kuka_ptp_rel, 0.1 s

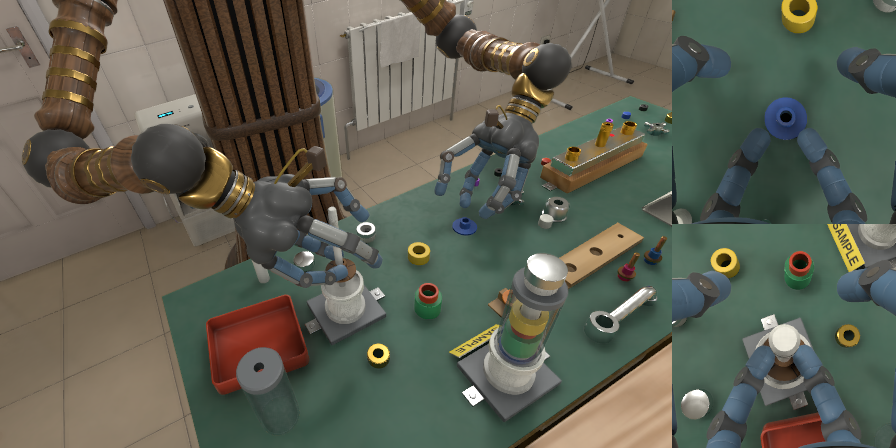R joints 38 47 -68 97 71 -76 98, 722 14 145, 12 66 -74, 61 -64 -47, 74, tips 0 -70 179, 70 0 179, 1 24 181, -24 -1 181. L joints 90 42 -89 108 78 -78 82, 610 319 62, 28 -61 -74, -42 -77 48, 82, tips 0 70 179, 70 0 179, 0 -32 179, -32 0 179. Torso joints 397. Base. Camera 1146 -83 601, -73 16 -67, 30 95 -10

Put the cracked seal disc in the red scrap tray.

R: PTP_REL {A1 -0.52, A2 1.24, A3 1.12, A4 0.75, A5 0.79, A6 -1.07, A7 1.38}
R: GRIP(58.1)
R: SET_middle({middle_x -1.2, middle_y -1.9, middle_z -1.2})
R: SET_ring({ring_x 2.7, ring_y 0.5, ring_z -1.1})
L: GRIP(81.9)
